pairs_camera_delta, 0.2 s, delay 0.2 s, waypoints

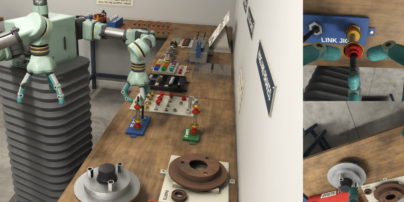R -371 -19 1234, -3 91 40, 88 -17 44, 142, tips 0 -82 147, 71 41 147, -71 41 147. L -60 6 1561, -3 91 40, 37 38 -85, 41, tips 0 29 132, 25 -14 133, -25 -14 133. Base. Camera 776, 3 -91 -40

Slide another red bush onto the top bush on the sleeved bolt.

R: position x=+0 y=+0 z=+0 rotation rx=+0.1 ry=-0.2 rz=-0.2 | L: position x=+7 y=-53 z=-6 rotation rx=+0.2 ry=+0.6 rz=+0.5 grip=-1 thumb thumb_x=+0 thumb_y=+0 thumb_z=+0 index index_x=+0 index_y=+0 index_z=+0 middle middle_x=+0 middle_y=+0 middle_z=+0 | base forward=+0 left=+0 turn_left=+0.0
